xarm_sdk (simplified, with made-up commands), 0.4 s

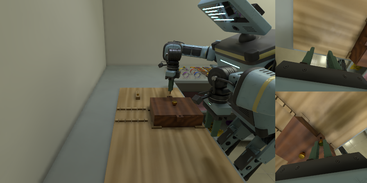R 413 -121 137, 0 1 -100, -51 -86 -1, 15. L 356 299 141, 0 0 -100, -1 -100 0, 45. Base. Camera 663 809 511, -5 -92 -39, -100 5 2
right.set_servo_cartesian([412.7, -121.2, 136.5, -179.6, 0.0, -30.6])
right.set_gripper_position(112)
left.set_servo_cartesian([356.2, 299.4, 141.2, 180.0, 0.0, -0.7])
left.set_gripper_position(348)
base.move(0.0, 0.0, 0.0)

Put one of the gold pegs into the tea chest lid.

right.set_servo_cartesian([412.4, -120.7, 134.3, -179.6, 0.0, -30.6])
right.set_gripper_position(0)
left.set_servo_cartesian([356.2, 299.1, 141.1, 180.0, 0.0, -0.7])
